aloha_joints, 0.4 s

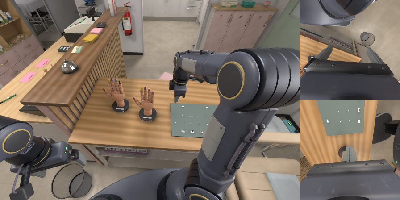R joints -43 22 -55 100 -3 63 -79, 429 -270 238, 0 0 -100, -94 34 0, 1. L joints -32 -22 -6 128 -20 84 31, 220 214 292, 0 0 -100, 0 100 0, 110. Torso joints 547. Camera 46 -21 738, 63 -18 -76, -27 -96 0
[-0.558, -0.382, -0.103, 2.234, -0.352, 1.460, 0.536, 1.00, -0.745, 0.381, -0.954, 1.753, -0.045, 1.101, -1.373, 0.01, 0.547]

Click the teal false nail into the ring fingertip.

[-0.558, -0.382, -0.103, 2.232, -0.352, 1.462, 0.535, 1.00, -0.769, 0.569, -0.863, 1.400, 0.078, 1.345, -1.262, 0.00, 0.547]
